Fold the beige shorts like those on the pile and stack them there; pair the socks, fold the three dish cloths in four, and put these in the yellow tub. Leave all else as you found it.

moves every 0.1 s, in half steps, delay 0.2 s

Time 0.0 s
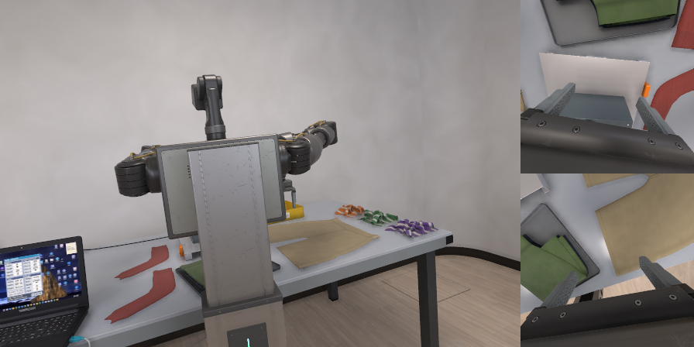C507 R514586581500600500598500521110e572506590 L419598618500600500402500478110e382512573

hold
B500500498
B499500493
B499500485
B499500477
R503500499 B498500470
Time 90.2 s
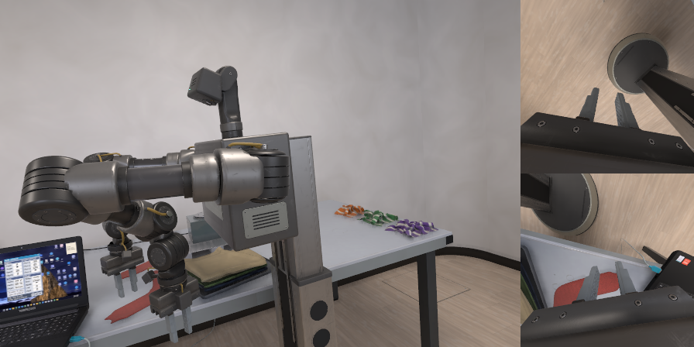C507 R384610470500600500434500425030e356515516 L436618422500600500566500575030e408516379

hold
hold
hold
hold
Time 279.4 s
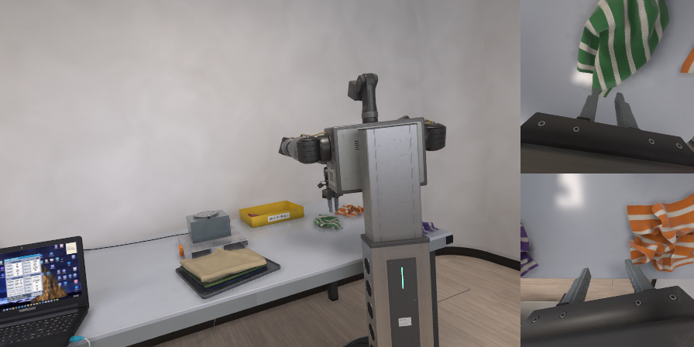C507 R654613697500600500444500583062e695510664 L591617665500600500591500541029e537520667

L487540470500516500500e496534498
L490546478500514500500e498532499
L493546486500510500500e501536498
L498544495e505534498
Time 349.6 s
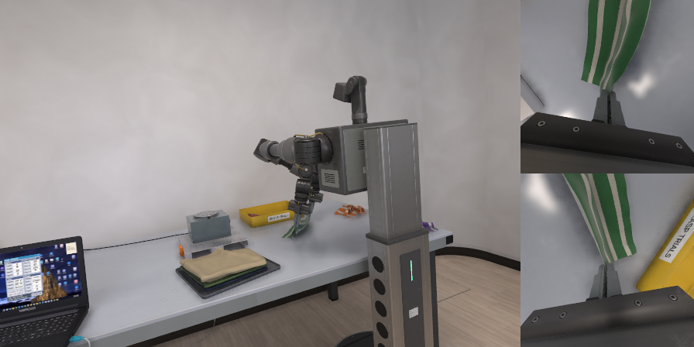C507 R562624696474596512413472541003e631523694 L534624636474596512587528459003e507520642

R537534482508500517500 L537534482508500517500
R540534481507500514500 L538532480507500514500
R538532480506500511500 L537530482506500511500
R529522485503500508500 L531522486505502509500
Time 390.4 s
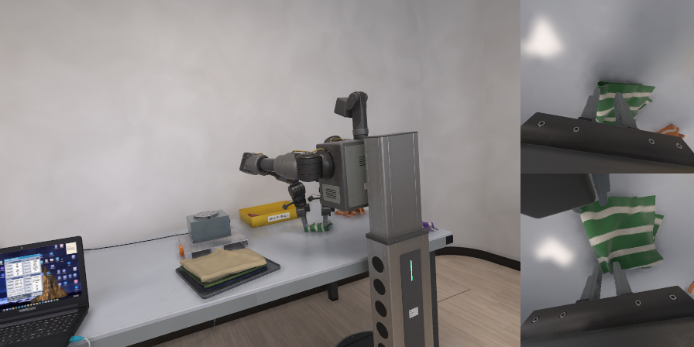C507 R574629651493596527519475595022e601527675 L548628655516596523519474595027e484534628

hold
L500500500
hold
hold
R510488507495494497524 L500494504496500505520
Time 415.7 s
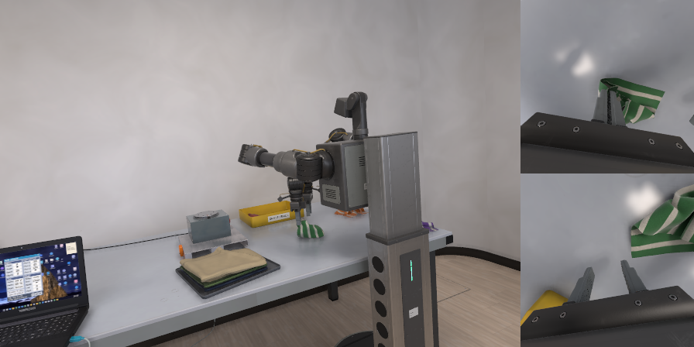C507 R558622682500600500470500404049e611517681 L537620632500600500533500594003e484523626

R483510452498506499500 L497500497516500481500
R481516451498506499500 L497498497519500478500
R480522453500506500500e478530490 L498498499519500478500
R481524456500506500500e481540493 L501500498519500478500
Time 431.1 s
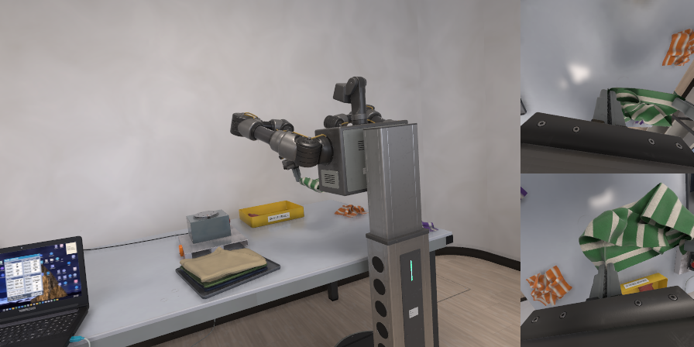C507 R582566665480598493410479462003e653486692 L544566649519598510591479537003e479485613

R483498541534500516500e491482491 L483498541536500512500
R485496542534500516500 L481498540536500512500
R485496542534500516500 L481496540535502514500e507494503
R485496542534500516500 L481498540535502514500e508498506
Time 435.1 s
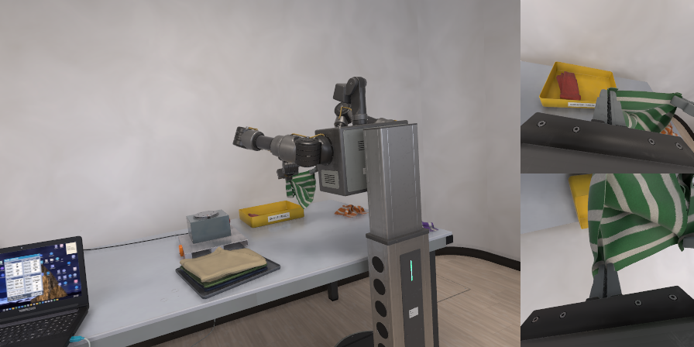C507 R569563701440536571422489439003e621481679 L529563684492535593599489513003e480501622

hold
hold
hold
hold
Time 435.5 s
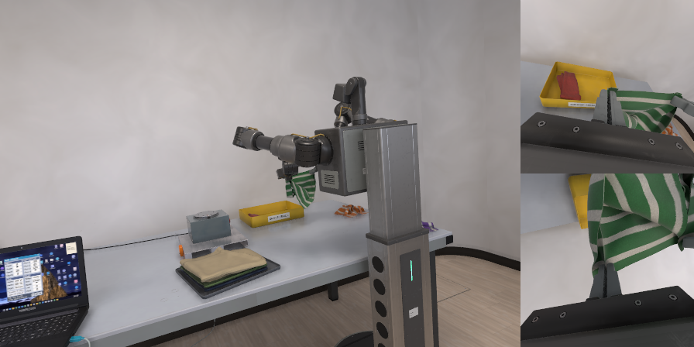C507 R569562701440536571422490439003e621481679 L528563684492535593599489513003e480501622

hold
hold
hold
hold
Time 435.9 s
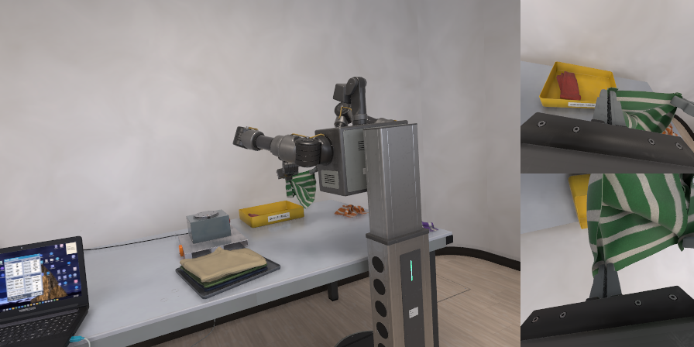C507 R569562701440536571422490439003e621481679 L529563684492535593599489513003e480501622

hold
hold
hold
R501494503 L497494503499498502500
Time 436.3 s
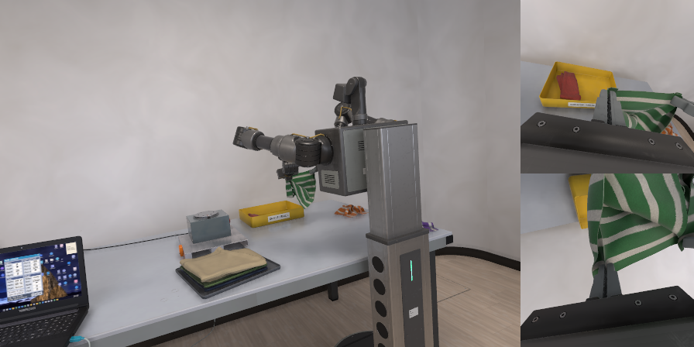C507 R569563701440536571422490439003e621481679 L529563684492535593599489513003e480501622

R493462515504502500500 L491462515502498505500e503474495
R487428527510504502500 L487428529507498508500e486472478
R485418528514502504500 L485420533512498508500e475480469
R487448523510500502500 L486448525
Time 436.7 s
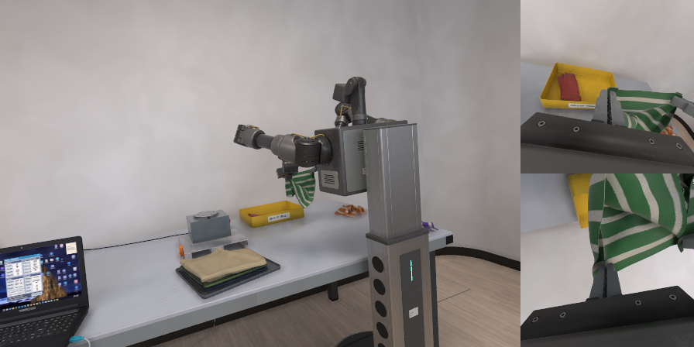C507 R568558703440534572421491439003e626477679 L528558686491534593599491513003e480497620

R493566515487500494500e549556551 L491566514487500494500
R500680509463502485500e556626583 L495680506463500485500
R501686507461500484500e559638578 L497686503461500484500
R500602504476500491500e552592549 L497602503476502489500
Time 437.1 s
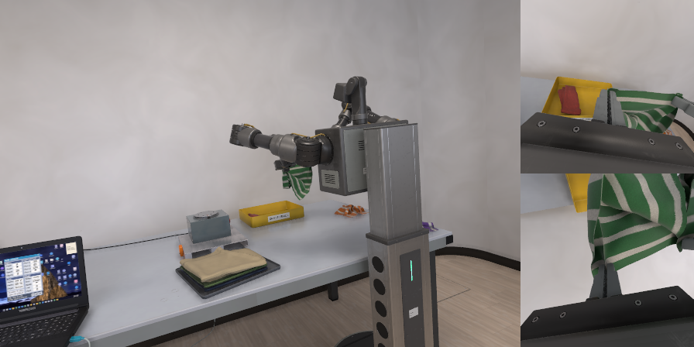C507 R566554706440532573421492439003e632478683 L526554690489533594599492514003e475502616

R504446495504498502500e522480499 L502446496504502502500
R505322489525498512500e495382454 L504324491527500513500
R503322488528500511500e490374447 L502324490527498513500
R503414495e492440470 L500414496513498506500
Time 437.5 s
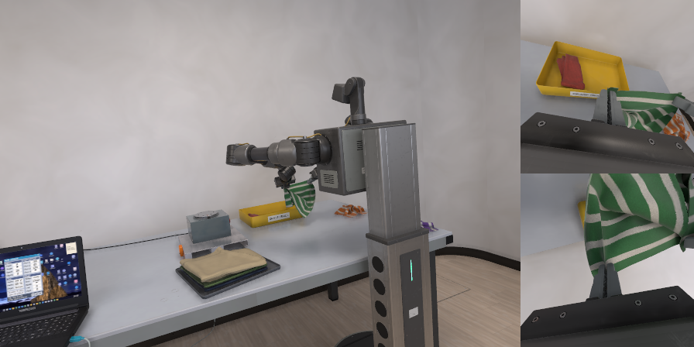C507 R565569708442545568420488441003e640486690 L526569691493545589598488514003e471509614

R501512503498502499500e488502497 L496510505498498499500
R497556505493500497500e484528510 L495556506492500498500
R502564496491500496500e485536513 L498564495490500498500
R506546487491500496500e491528509 L503546484491500496500
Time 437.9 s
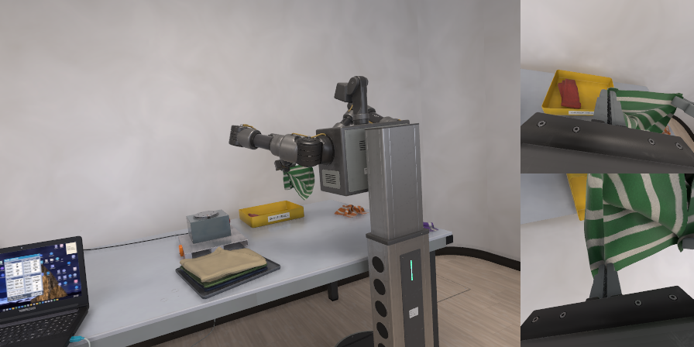C507 R566552706441537572421490440003e639479686 L527552689491537593598490514003e475500615

R509522486 L506524483
hold
hold
hold
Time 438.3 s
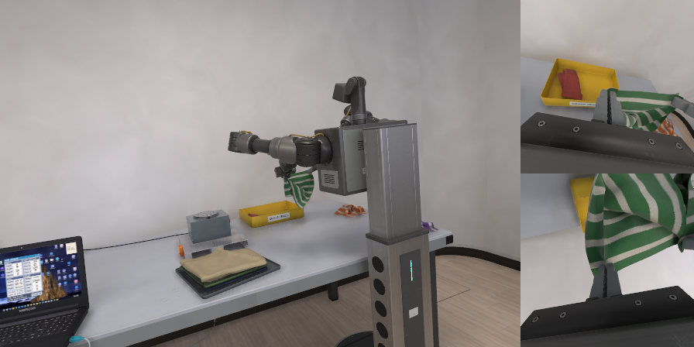C507 R566562704442542569421489440003e637485688 L527562688492542590598488515003e473506616

R499502502
hold
hold
L500500500
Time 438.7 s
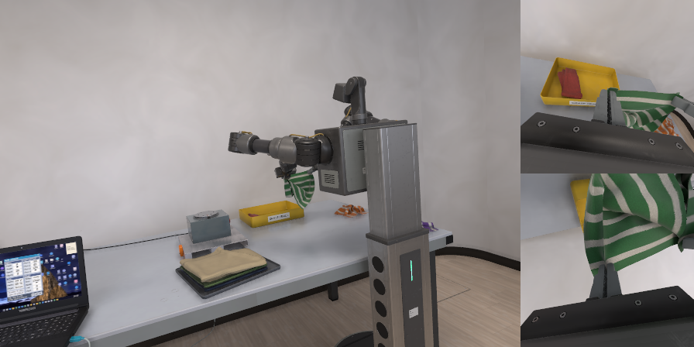C507 R566563705442543569421489440003e637485688 L527563688492542590598488515003e473506616

hold
hold
hold
hold
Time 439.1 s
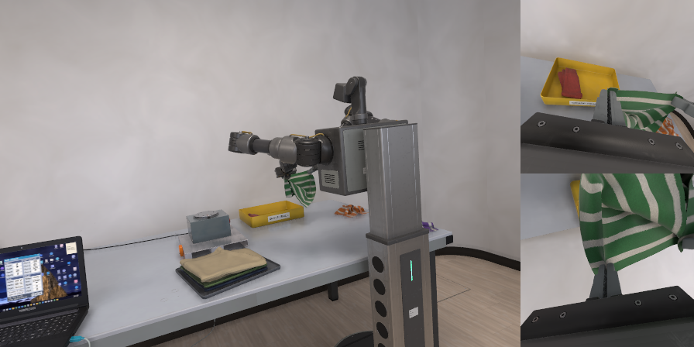C507 R566563705442543569421489440003e637485688 L527563688492542590598488515003e473506616

hold
hold
hold
hold
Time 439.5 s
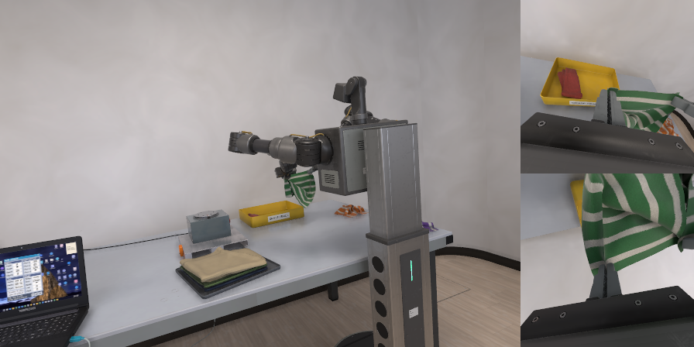C507 R566563704442543569421488440003e637485688 L527563688492542590598488515003e473506616

hold
hold
hold
hold
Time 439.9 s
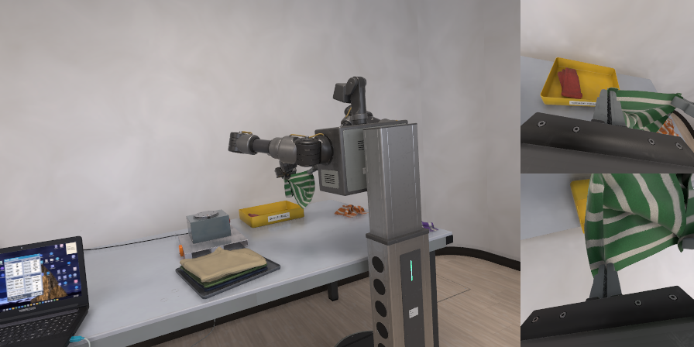C507 R566563704442543569421488440003e637485688 L527563688492542590598488515003e473506616

hold
hold
hold
hold
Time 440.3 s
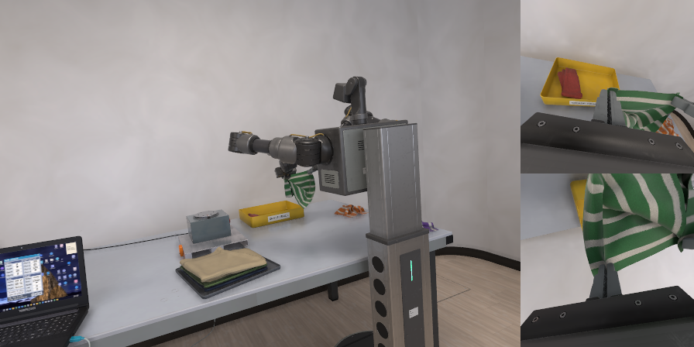C507 R566563704442543569421488440003e637485688 L527563688492542590598488515003e473506616

hold
hold
hold
hold
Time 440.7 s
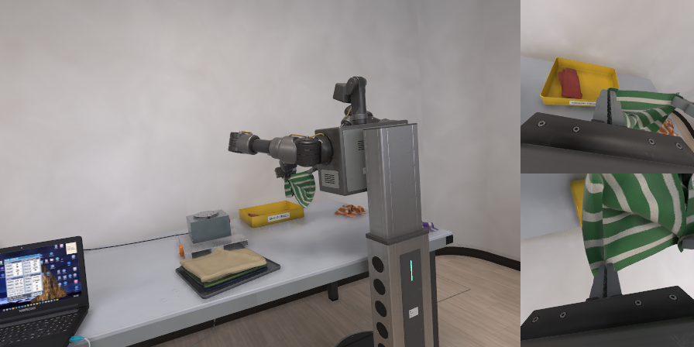C507 R566563704442543569421488440003e637485688 L527563688492542590598488515003e473506616

hold
hold
hold
hold
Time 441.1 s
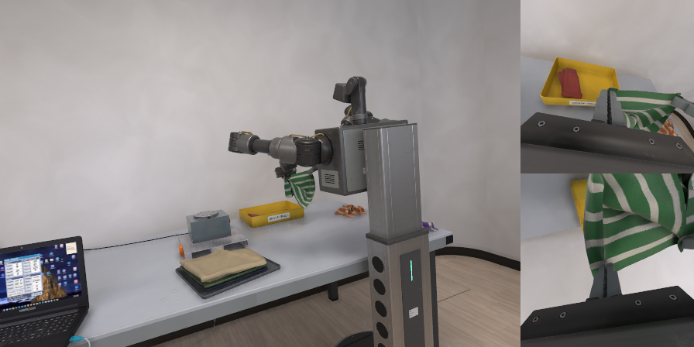C507 R566563704442543569421488440003e637485688 L527563688492542590598488515003e473506616

hold
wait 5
R503498499503496493500 L501500498498504508500
R503498497509492486500 L502498496495508515500
R504496495514486480500 L503496495494514523500
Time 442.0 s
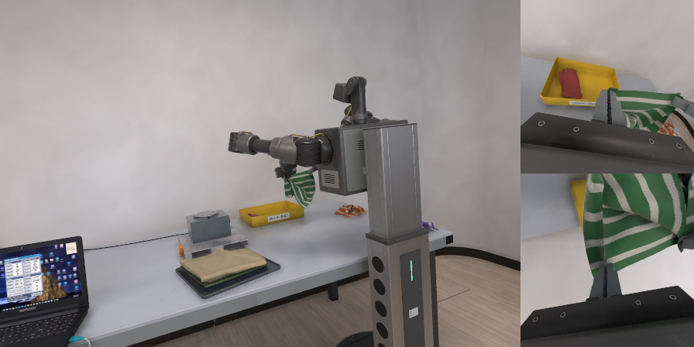C507 R566563704442543569421489440003e637485688 L527563688492542590598488514003e473506616

R505496494515482476500 L503496493493518530500
R505496494517478473500 L503498493493522534500
R505498494520478472500 L502498492493522534500
R507498494520478472500 L502498492493522534500
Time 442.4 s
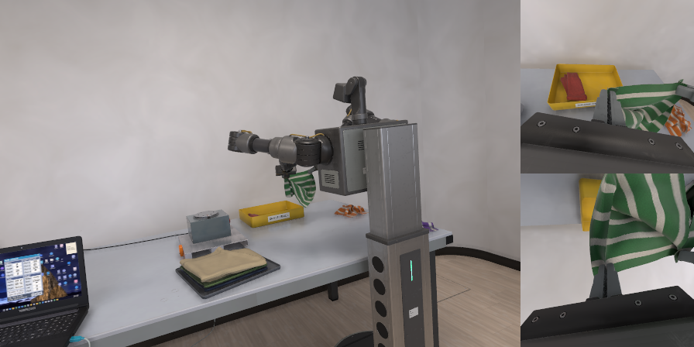C507 R567562703441545567427505432003e640484689 L528562687494545589600506504003e473505615

R505496494518478471500 L500498491493522534500
R507496494518478471500 L499500493493522534500
R508498493517478473500e519486498 L497500492493522534500
R509498495516478474500e519490498 L497500492493522534500
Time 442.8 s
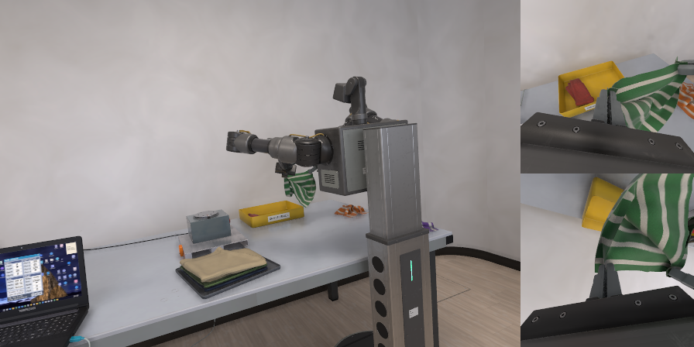C507 R567562702439548564441527424003e645484690 L529562686498548588595528487004e471505613

R507498494517478473500e520492500 L497498492493522534500
R507498494519478474500e517496501 L497498492493522534500
R508498497516480474500e515494500 L497498492494522532500
R507500499514484480500 L496500494494518526500
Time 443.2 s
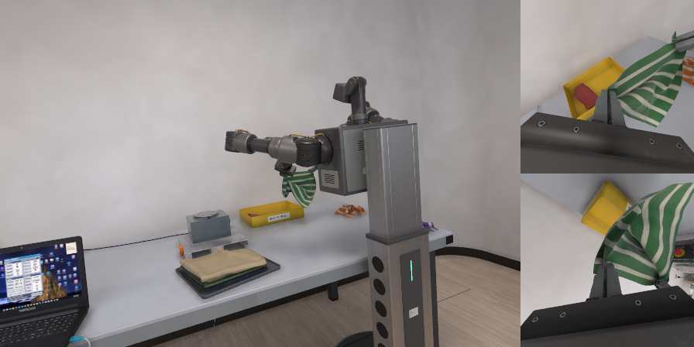C507 R568561701439551560460545420003e649483690 L529561684500551586583547471003e470504611

R505500498509488485500 L495500496496512518500
R505500498507494490500 L495502497498504510500
R505500503503498495500 L494500499499500506500
R505500503
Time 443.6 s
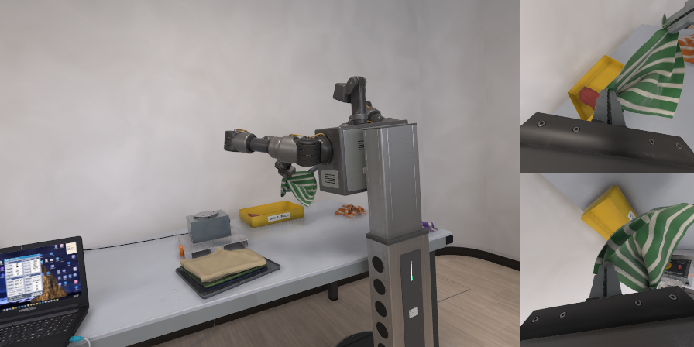C507 R569561700438554558475556421003e651483690 L529561683503554584571558460003e469504610

hold
hold
hold
hold
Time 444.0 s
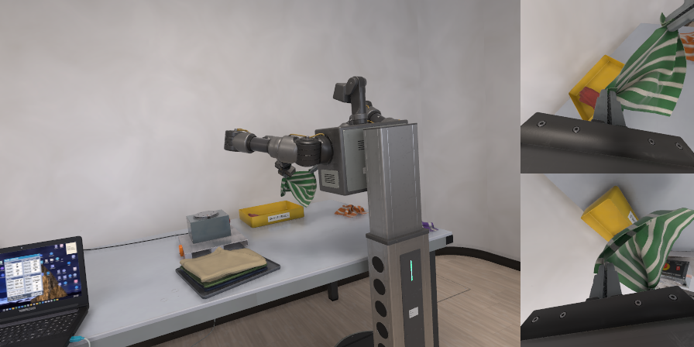C507 R569561700438554557476556421003e652482690 L529561683502554584570559460003e469503610

hold
hold
hold
hold
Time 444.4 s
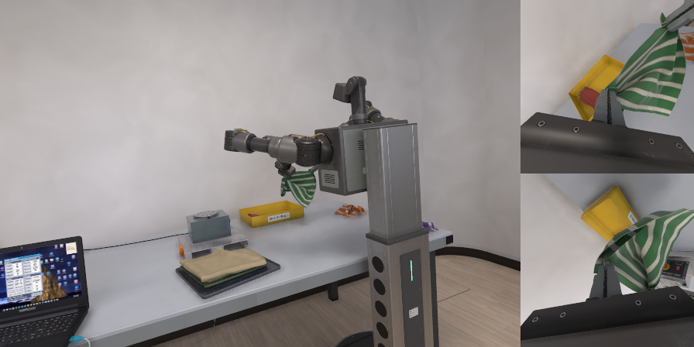C507 R569561700438554557476556421003e652482690 L529561683502554584570559460003e469503610

hold
hold
hold
hold
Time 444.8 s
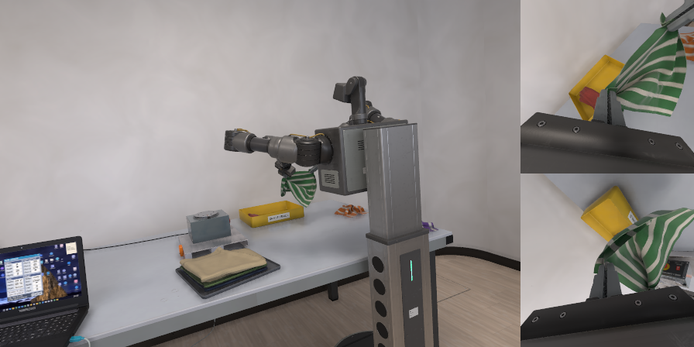C507 R569561700438554557476556421003e652482690 L529561683502554584570559460003e469503610

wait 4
R506514496496506498500 L495514491496496500500
R508530488489512499500 L499530484492494498500
R508548477482518501500e439494485 L500548476487490499500
R507558475478522501500 L500558471485488500500
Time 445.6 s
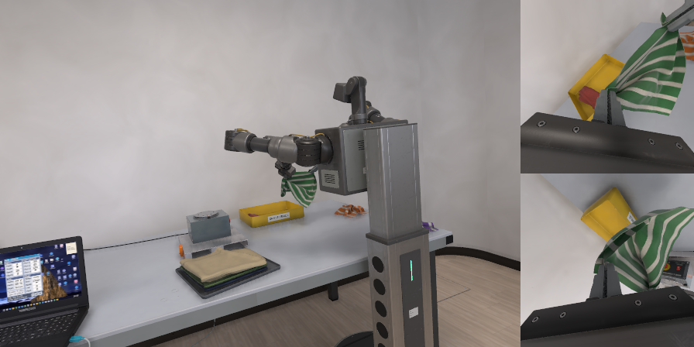C507 R569563699439555557474555420003e651482690 L529563682502556583571558460003e469503610

R508560477475522502500 L499562473483488499500
R508560482474524503500 L499560479484490497500e522508528
R508558484473524505500 L497560483486494498500e508520515
R504558486472524507500 L494558484486496498500
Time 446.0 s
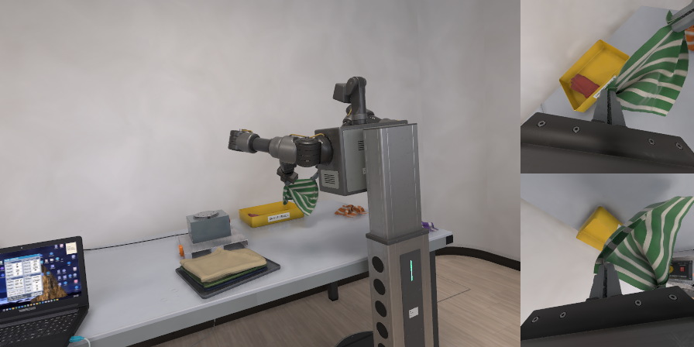C507 R570574694446563556462541417003e640484688 L530574677499563577575552459003e474504616

R503556488472522509500 L494556484486498496500
R502552492471522511500 L493552490486498496500
R500546504473524510500 L491548500488500497500
R497544516472524509500 L490544513486500496500
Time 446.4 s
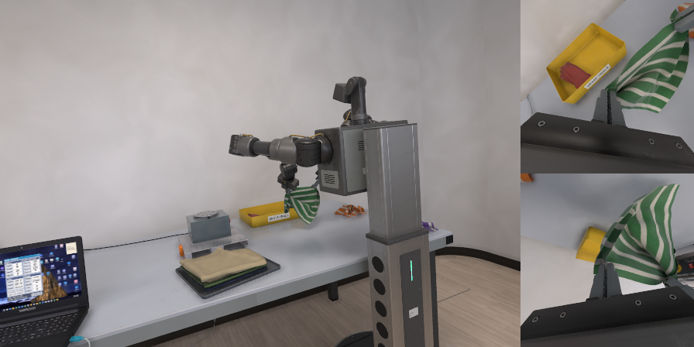C507 R570585691449570551448522418003e636491690 L530585675499570571577546456003e474510617

R491542529472524509500 L484542526487500494500
R489540539472524507500e529540518 L479540536487498494500
R490542541472524507500e518536513 L480542539486498496500
R488544541472524507500 L481544537486498496500
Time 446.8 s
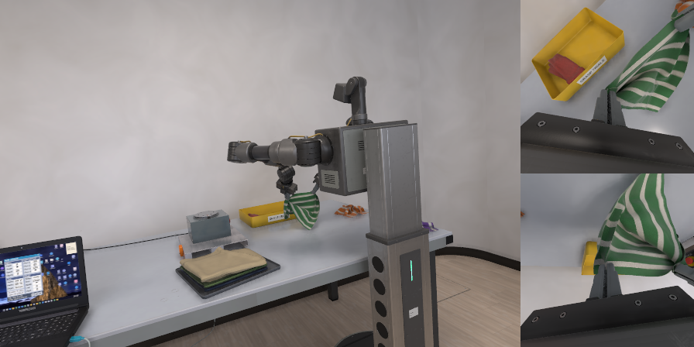C507 R568594695452576545434502425003e640500694 L528594678502576565578539452003e471518615

R488548541472526507500 L481548535486500496500
R489550539473526505500 L481550537487500494500
R489550539473526505500 L481550537487500494500
R489550539474524503500 L481552535487498494500
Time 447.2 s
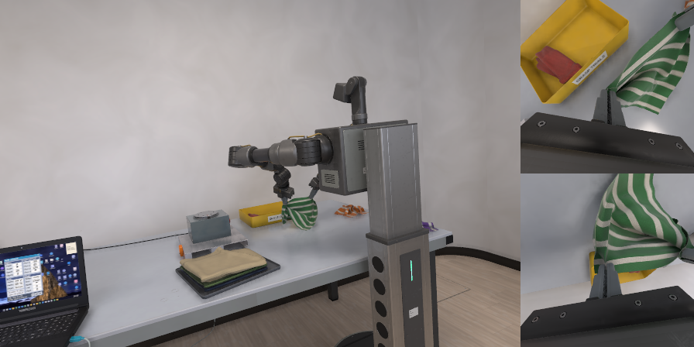C507 R565603703455581537422486439003e644508697 L525603686505581558580532449003e471523615

R489552539476524504500 L481554535486498496500
R489552537479522503500 L481554535488498497500
R489552537479522501500 L480552533488498497500e523522522
R488550534480520500500 L481550531488498497500e525520523
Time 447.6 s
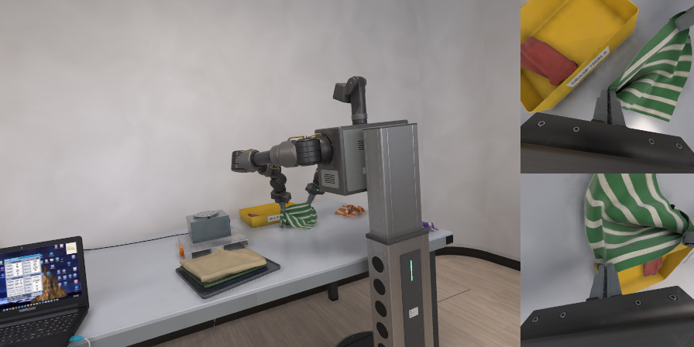C507 R562613710458586530414474456003e644518698 L522613694508586551581524446003e473529618

R491542529484518501500 L485542524490500498500e522518519
R495528520488514501500 L488532516494500499500e517514515
R501514512
L496506500
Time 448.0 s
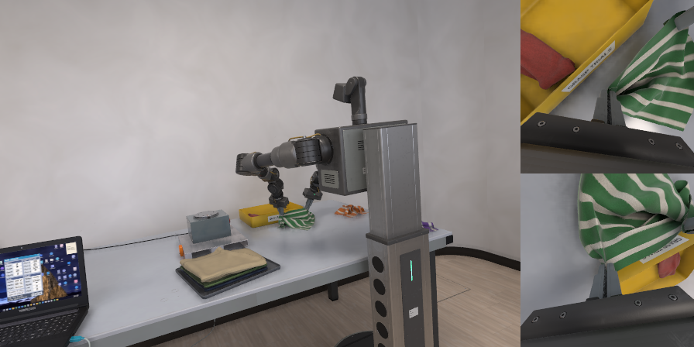C507 R560622716461589524410468470003e640527697 L519622699511589545581518445003e478534622

hold
hold
hold
L500500500500500500500
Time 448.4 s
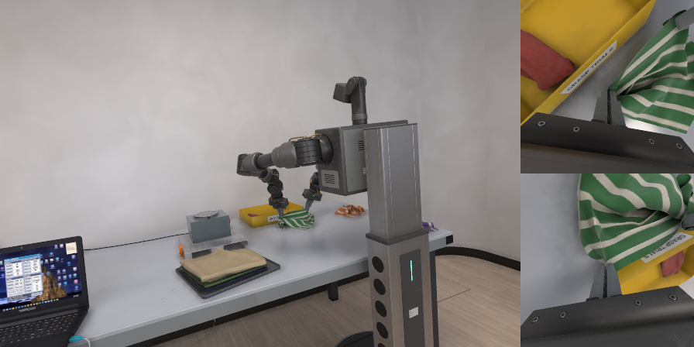C507 R559623717461589523410467472003e640529696 L519623700511589544582518445003e479535623

hold
R504500502
hold
L496502498499500502540
L496502498499498502540
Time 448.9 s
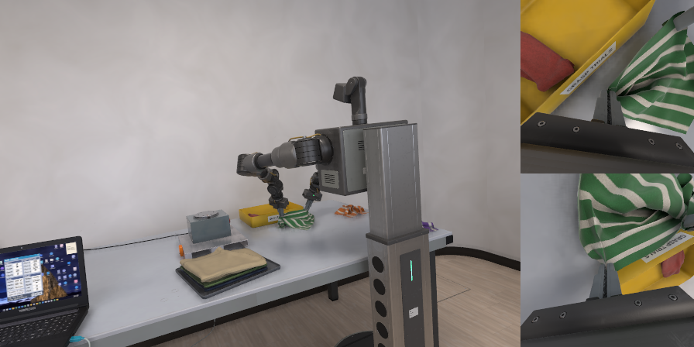C507 R559623717461589523410467472003e640529696 L519623700511589545581517445003e479535623

L498500499500498500540
L498500499500500500540
hold
L501500498
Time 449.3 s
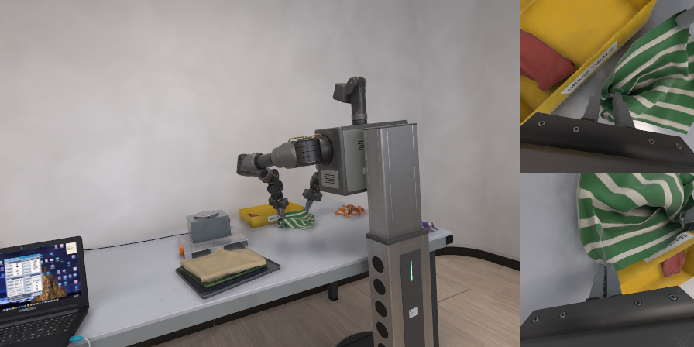C507 R560623718461589523409468473003e640529696 L519623700511589545581518445037e479535623

hold
hold
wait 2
L494488493491494500500
L492476485483492503500
